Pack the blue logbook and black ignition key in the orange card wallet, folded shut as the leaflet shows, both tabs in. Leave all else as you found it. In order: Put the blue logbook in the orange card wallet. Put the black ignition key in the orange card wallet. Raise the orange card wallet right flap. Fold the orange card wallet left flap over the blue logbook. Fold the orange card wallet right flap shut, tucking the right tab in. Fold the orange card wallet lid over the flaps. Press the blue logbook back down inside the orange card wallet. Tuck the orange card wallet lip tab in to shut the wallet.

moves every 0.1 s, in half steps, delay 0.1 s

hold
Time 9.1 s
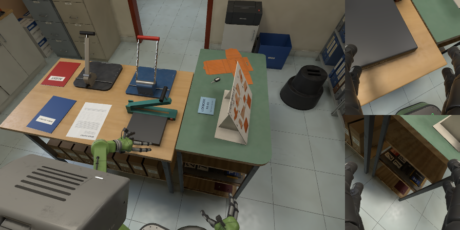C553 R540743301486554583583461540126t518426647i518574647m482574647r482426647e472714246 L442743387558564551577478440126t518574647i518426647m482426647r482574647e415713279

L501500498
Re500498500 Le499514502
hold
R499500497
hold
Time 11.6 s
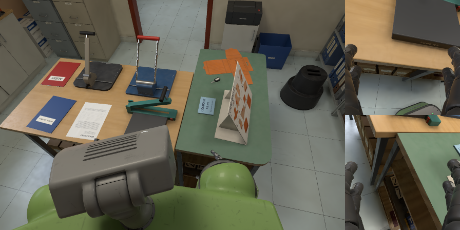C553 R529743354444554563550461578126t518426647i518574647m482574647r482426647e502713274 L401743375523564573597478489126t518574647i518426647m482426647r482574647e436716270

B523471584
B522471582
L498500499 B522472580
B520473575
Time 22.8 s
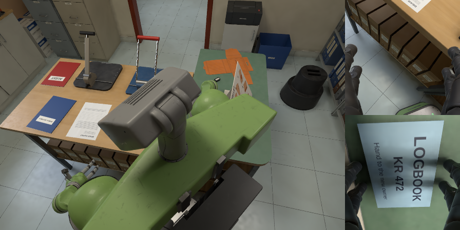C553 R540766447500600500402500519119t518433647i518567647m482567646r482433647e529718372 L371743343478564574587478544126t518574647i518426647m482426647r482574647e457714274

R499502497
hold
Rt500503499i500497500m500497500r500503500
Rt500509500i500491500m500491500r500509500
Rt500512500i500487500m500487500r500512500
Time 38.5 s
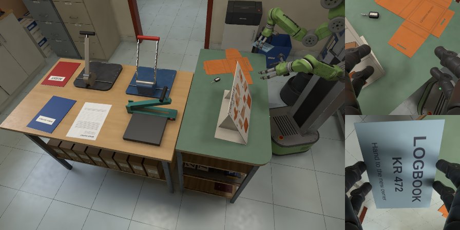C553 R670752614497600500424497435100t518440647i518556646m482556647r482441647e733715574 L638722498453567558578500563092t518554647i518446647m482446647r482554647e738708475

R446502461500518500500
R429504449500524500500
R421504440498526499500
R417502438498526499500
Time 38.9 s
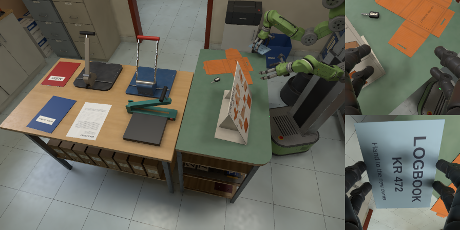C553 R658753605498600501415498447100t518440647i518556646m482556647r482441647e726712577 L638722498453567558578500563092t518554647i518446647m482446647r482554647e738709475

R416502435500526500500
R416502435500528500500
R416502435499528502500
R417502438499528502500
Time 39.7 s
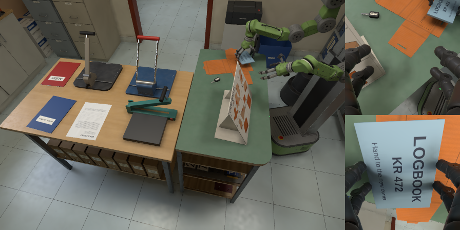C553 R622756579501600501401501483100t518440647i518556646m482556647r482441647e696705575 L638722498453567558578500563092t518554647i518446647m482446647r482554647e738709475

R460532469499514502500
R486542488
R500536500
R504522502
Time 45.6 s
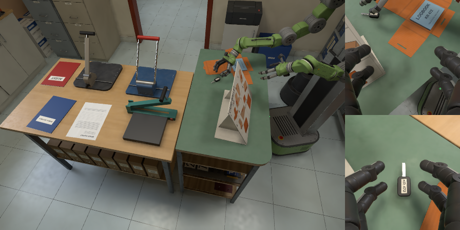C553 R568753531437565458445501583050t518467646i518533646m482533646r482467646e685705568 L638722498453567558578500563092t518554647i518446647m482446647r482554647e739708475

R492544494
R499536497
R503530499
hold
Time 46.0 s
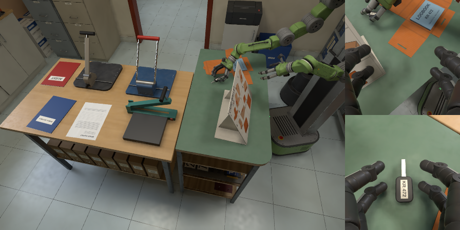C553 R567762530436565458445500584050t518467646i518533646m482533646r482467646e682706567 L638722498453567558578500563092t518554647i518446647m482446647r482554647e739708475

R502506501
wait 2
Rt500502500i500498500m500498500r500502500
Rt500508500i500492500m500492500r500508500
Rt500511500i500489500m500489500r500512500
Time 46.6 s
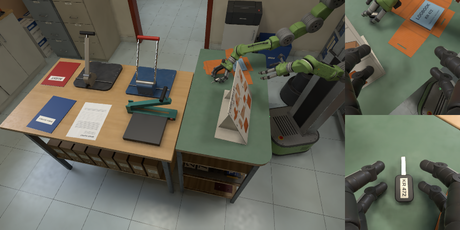C553 R567763531436565458445500584048t518468646i518532646m482532646r482468646e682706567 L638722498453567558578500563092t518554647i518446647m482446647r482554647e739708475

Rt500511500i500489500m500489500r500512500
Rt500510500i500489500m500489500r500511500
Rt500503499i500496499m500496499r500504499
Rt500504498i500492497m500491497r500509497
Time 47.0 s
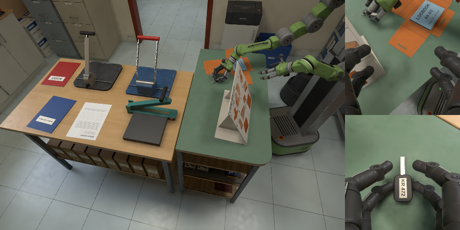C553 R567763531436565458445500584022t518482646i518520646m482522647r482479647e682706567 L638722498453567558578500563092t518554647i518446647m482446647r482554647e739708475

Rt500507497i500488495m500485494r500515494
Rm500484494
Rm500485495
hold
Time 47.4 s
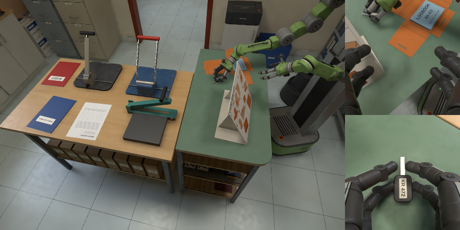C553 R567763531436565458445500584004t518488643i518509642m482521646r482480646e682706567 L638722498453567558578500563092t518554647i518446647m482446647r482554647e739708475

hold
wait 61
R509478504
R520458514
R537446528499496502500
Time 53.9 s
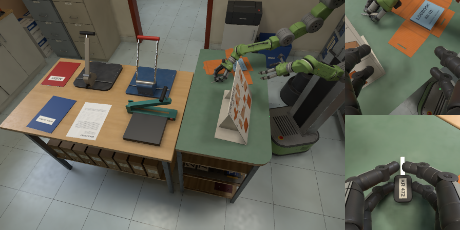C553 R568760531436565458445500584002t518489643i518507641m482521646r482480646e685706568 L638722498453567558578500563092t518554647i518446647m482446647r482554647e739708475

R557450542500492500500
R574464557500488500500
R583482566500486500500
R588494569500482500500
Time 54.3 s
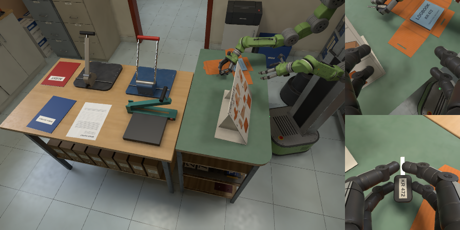C553 R580752541438565455441500580002t518489643i518507641m482521646r482480646e698711573 L639722498453567558578500563092t518554647i518446647m482446647r482554647e739708475

R588496569500482500500
R588496569500482500500
R589496567498482499500
R587498566498482499500
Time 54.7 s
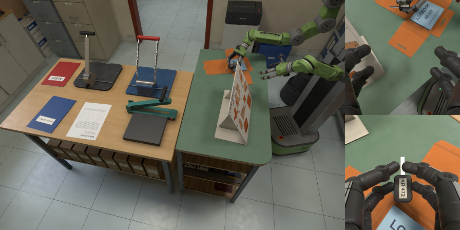C553 R599751555444564448431499573002t518489643i518507641m482521646r482480646e712714578 L638722498453567558578500563092t518554647i518446647m482446647r482554647e739708475

R579508560500484500500
R552528539501488498500
R523546516
R505544503
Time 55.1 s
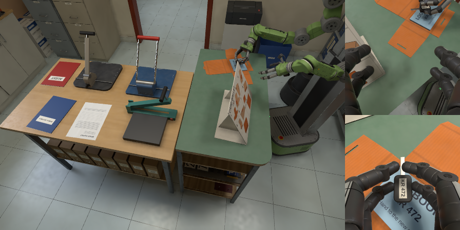C553 R612754565449565443425500566002t518489643i518507641m482521646r482480646e718715579 L639722498453567558578500563092t518554647i518446647m482446647r482554647e738708475

R502530501
R502512501
R504502502
hold
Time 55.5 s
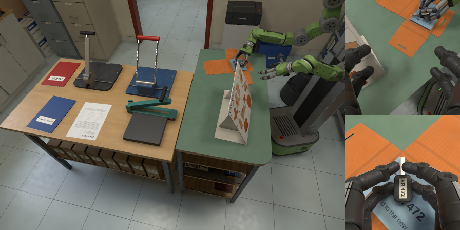C553 R612760566450565442425500566002t518489643i518507641m482521646r482480646e717716579 L638722498453567558578500563092t518554647i518446647m482446647r482554647e739708475

hold
hold
hold
hold
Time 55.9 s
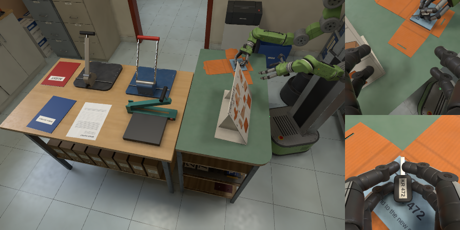C553 R613760566450565443425500566002t518489643i518507641m482521646r482480646e718716579 L638722498453567558578500563092t518554647i518446647m482446647r482554647e739708475

hold
R503498499
Rt500497500i500504501m500489496r500511496
Rt500488502i500514504m500500499r500500499
Rt500481504i500523505m500510501r500490501
Rt500482503i500522504m500512501r500487501
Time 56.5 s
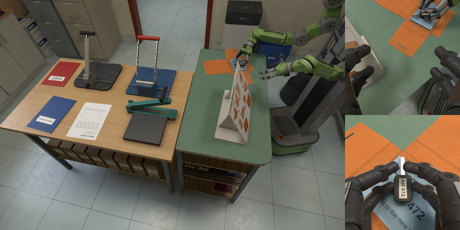C553 R613760566450565443425500566017t518482644i518515644m482522646r482479646e718716579 L638722498453567558578500563092t518554647i518446647m482446647r482554647e739708475

Rm500512501r500488501
Rm500506500r500494500
Rm500502500
hold
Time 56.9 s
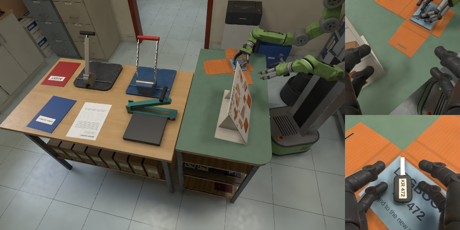C553 R613760566450565443425500566049t518467647i518532647m482533647r482467647e718716579 L638722498453567558578500563092t518554647i518446647m482446647r482554647e739708475

R503490499
R503478499
R503470499
R502468501
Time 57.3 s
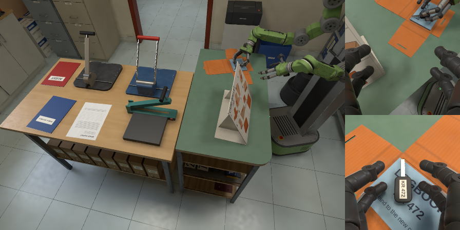C553 R613756566450565443425500566049t518467647i518533647m482533647r482467647e718715579 L638722498453567558578500563092t518554647i518446647m482446647r482554647e739708475

R503478499
hold
hold
R500498500
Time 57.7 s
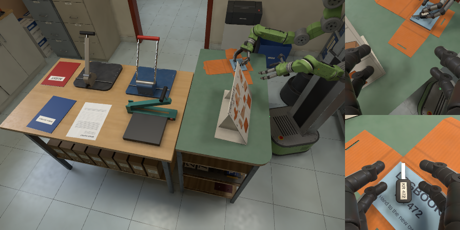C553 R613754565450565443425500566049t518467647i518533647m482533647r482467647e718714579 L638722498453567558578500563092t518554647i518446647m482446647r482554647e739708475

B500498494
B500493481
B500488464
B499483449
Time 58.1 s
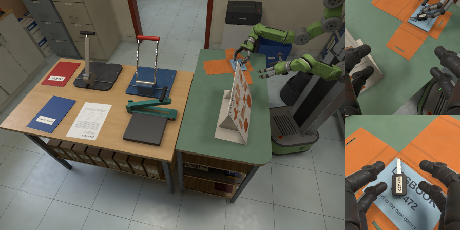C553 R614753575447565446428500570049t518467647i518533647m482533647r482467647e720714583 L637722506456566561581500558092t518554647i518446647m482446647r482554647e735708478

B499479438
B499477432
B499477430
B499478435
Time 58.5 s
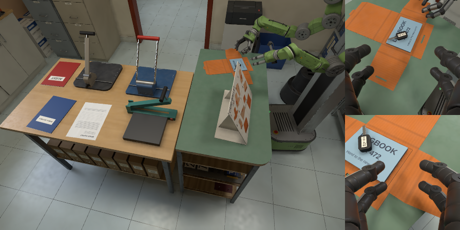C553 R623754607439565455441500581049t518467647i518533647m482533647r482467647e727714595 L634722536467567567590500544092t518554647i518446647m482446647r482554647e728708489

B499481444
B499486458
B500492474
hold
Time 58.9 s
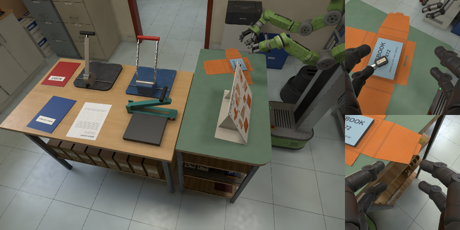C553 R637754635432565464454501589049t518467647i518533647m482533647r482467647e739714608 L637722563478567571595500530092t518554647i518446647m482446647r482554647e721708504

hold
hold
hold
hold
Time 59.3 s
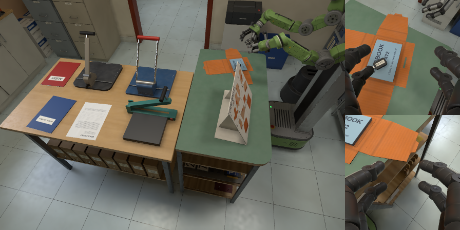C553 R637754634433565465454500589049t518467647i518533647m482533647r482467647e739714608 L636722562478567571595500530092t518554647i518446647m482446647r482554647e721708504

hold
R502484501t500495500i500505500m500504500r500496500 L494518490498496504500
R497466496504502502500t500490500i500510500m500510500r500490500 L482540478496490507500
R477454484506504501500t500485500i500515500m500515500r500485500 L475560465495484511500
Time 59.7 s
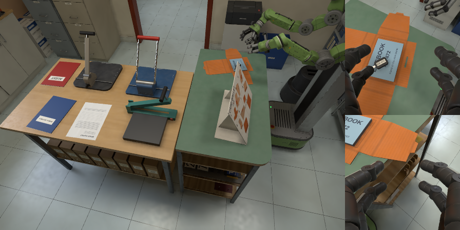C553 R636750635432565466455499589058t518463647i518537647m482537647r482463647e740714608 L634726560474567569594503533093t518554647i518446647m482446647r482554647e722709504

R454454470509504500500t500483500i500518500m500517500r500483500 L469570460492482512500
R429470460508504502500i500513500 L466578456491480513500
R413494454508504502500m500507500r500493500 L465576458493480514500
R406508451508506502500 L471566463494482513500
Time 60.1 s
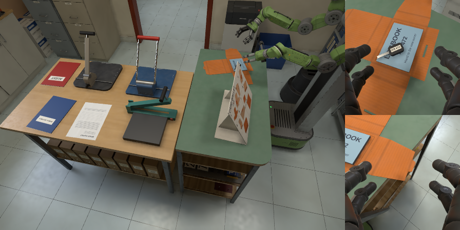C553 R623745627431566472457494590091t518446647i518553647m482553647r482447647e733712609 L627741552460568562589512544093t518554647i518446647m482446647r482554647e727714503

R405508448510506503500 L477550470493486510500
R408508447510506503500 L488528483
R407506449510506503500 L499510493498496504500
R409506450510506503500
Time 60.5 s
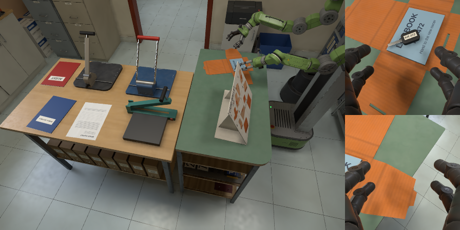C553 R602747617429568479461488591092t518446647i518554647m482554647r482446647e720710608 L623748548453568557585518549093t518554647i518446647m482446647r482554647e729716502

R414506452510504503500
R436506463506504501500
R458502477504504500500
R483500489
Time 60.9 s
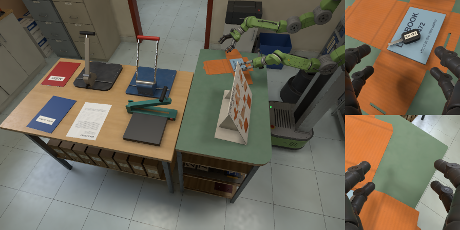C553 R588749609429568484463483591092t518446647i518554647m482554647r482446647e709706606 L623749548452568556585518550093t518554647i518446647m482446647r482554647e729716502

R497498496
hold
hold
L500498500
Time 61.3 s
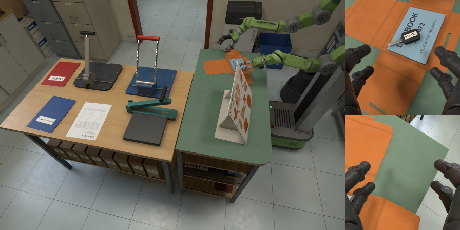C553 R587748609428568485464483592092t518446647i518554647m482554647r482446647e708706606 L623748548452567556585518550093t518554647i518446647m482446647r482554647e729716502

hold
R500510500 L500508500
R500526500 L500526500
R503542499 L501542498
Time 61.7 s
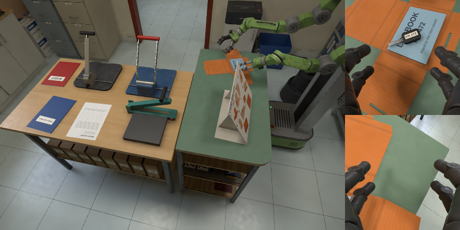C553 R587751609429568485464483592092t518446647i518554647m482554647r482446647e708706606 L623751548452567556585518550093t518554647i518446647m482446647r482554647e729717502

R501546498 L501548498503500499500
R501544498 L501542498
R501530498501500503500 L501532498
R503520499 L503520499
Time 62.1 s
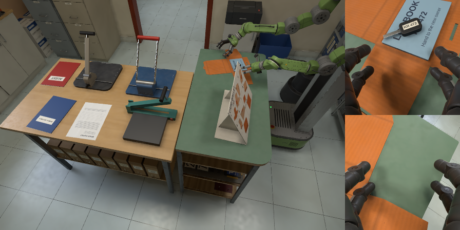C553 R586759609428568485464483592092t518446647i518554647m482554647r482446647e707707606 L623759548453567557585517550093t518554647i518446647m482446647r482554647e729718502

R504508500
hold
Rr500499500
hold
R507506499 L500504500
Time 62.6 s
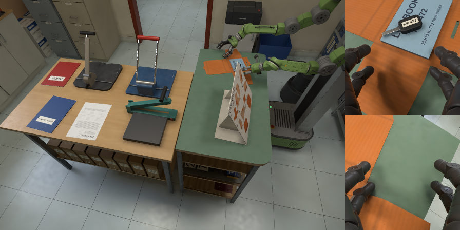C553 R587760609428567485464482592092t518446647i518554647m482554647r482447647e707708606 L623760548453567558585517550093t518554647i518446647m482446647r482553646e729718502

R513506497 L498504504497502501500r500501500
R522506500r500498500 L502504501r500501500
R533506505502500501500 L506504496497502501500
R545504509501502503500 L512504490497504501500r500501501
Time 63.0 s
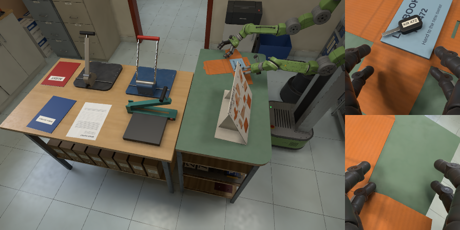C553 R590760609427567485464482592092t518446647i518554647m482554647r482448647e711710606 L622760547454567558585517549093t518554647i518446647m482446647r482554646e728718502

R554504509501502503500r500496500 L515504488497506501500
R558504509501502503500r500496499 L519504485496506498500
R559506507501504503500 L520506483496506498500
R557506506r500496499 L517506484496506500500
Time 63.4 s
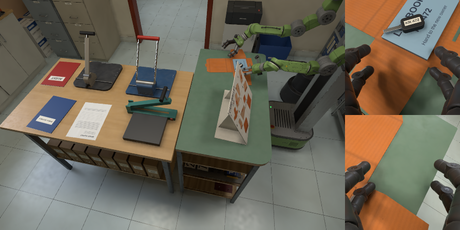C553 R601760611425565486467482593092t518446647i518554647m482554647r482447646e723714604 L625760545456568559587517546093t518554647i518446647m482446647r482553647e730718502

R554504505501502503500 L513506484497506501500
R546504503 L509506487r500503500
R533504501 L507506490498504499500
R520504501 L506506492r500504499
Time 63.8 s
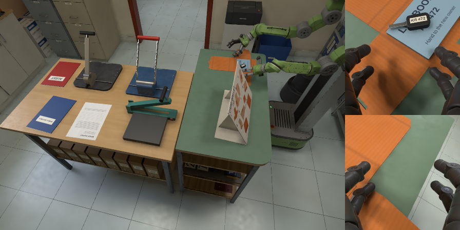C553 R610760612424564487469482593092t518446647i518554647m482554647r482447646e732716603 L627760543458568560589516543093t518554647i518446647m482446647r482553647e730718502

Rr500496500 L504506496
R507504499r500496500 Lr500504499
hold
Lr500504500
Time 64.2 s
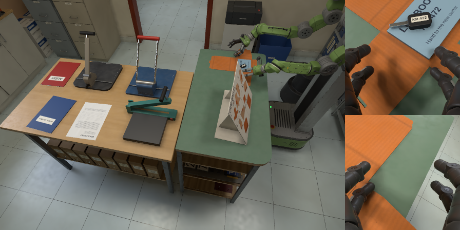C553 R610760612424564487469482593092t518446647i518554647m482554647r482446646e733716603 L627761542459569560589516543093t518554647i518446647m482446647r482553646e730718502

hold
B496500500
B485500501
Lr500505500 B470499502
R514504498503500499500 B455498502
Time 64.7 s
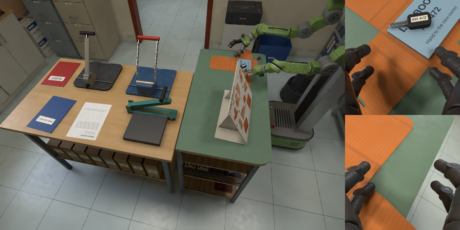C553 R612760611424564486469482593092t518446647i518554647m482554647r482448647e739716602 L629761541459569560589516543093t518554647i518446647m482446647r482551647e736718501

R520504496r500493500 Lr500509500 B446498503
Rr500492500 Lr500510499 B442498503
Lr500510499 B446498503
L496506503497500501500 B454498502
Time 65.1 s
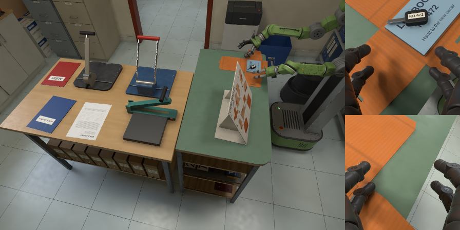C553 R637760605424564487468482593092t518446647i518554647m482554647r482445647e761716597 L654760535458569559589516543093t518554647i518446647m482446647r482556647e760718497

B468499502
Rr500496499 Lr500501500 B483499501
hold
Rr500497499 Lr500499500
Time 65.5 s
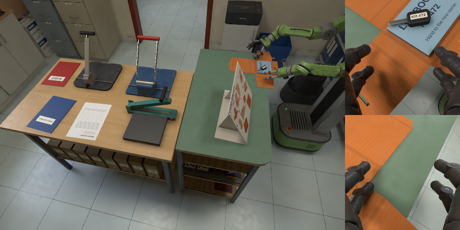C553 R648760603424564486468481593092t518446647i518554647m482554647r482444647e769716596 L666760533457569558588517544093t518554647i518446647m482446647r482559646e768718495

Rr500498499 Lr500497500
Lr500495501
Rr500501500 Lr500492501
Lr500491502
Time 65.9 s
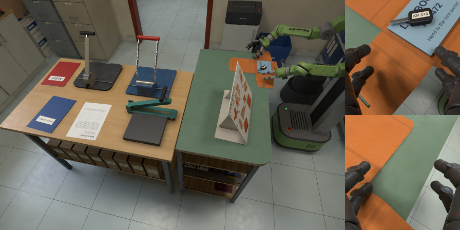C553 R647760603425564486467482593092t518446647i518554647m482554647r482442646e769716596 L665761533459570559589516543093t518554647i518446647m482446647r482562645e768718495

Rr500501501 L500500500r500491501
Rr500501501 Lr500492501
Rr500501501 Lr500492501
Lr500498501
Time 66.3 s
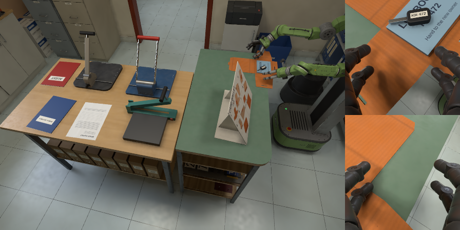C553 R647760603425564486467482593092t518446647i518554647m482554647r482444646e769716596 L665761533458569558588517544093t518554647i518446647m482446647r482553646e768718495

R502496501500500500500r500502501 L502496501500500500500r500502500
R502484501 L503484499
R500472500 L503474499
R501466498r500501500 L503468499
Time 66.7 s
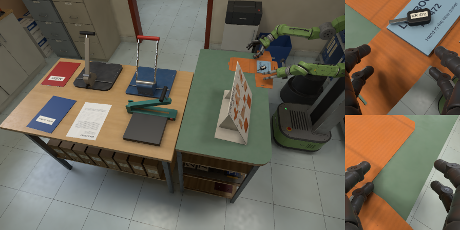C553 R647759603425564485467483593092t518446647i518554647m482554647r482445647e769716596 L664759533458569558588517544093t518554647i518446647m482446647r482553647e768717495

R503472499 L503472499r500501500
R503482499
hold
hold
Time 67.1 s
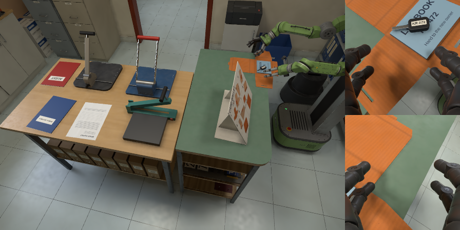C553 R647754603425564486467482593092t518446647i518554647m482554647r482446647e770715596 L665755533458569558588517544093t518554647i518446647m482446647r482554647e768717495

hold
L502498501
Rt500501500i500499500
R508496502504502502500t500507500i500494500m500494500r500506500 L502494505
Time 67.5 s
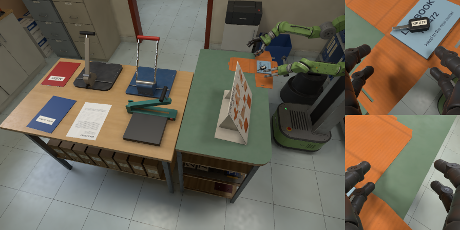C553 R647754603425564486467482593092t518446647i518554647m482554647r482446647e769715596 L665755533458569558588517544093t518554647i518446647m482446647r482554647e768717495

R515494505506504505500t500512500i500488500m500489500r500511500 L499490511500502500500
R527488509514508512500i500488500m500489500r500511500 L497486514
R542480514523514516500t500507500i500488500m500489500r500511500 L499486515502504501500
R557476515533516519500t500504500i500488500m500488500r500512500 L498482521502504501500
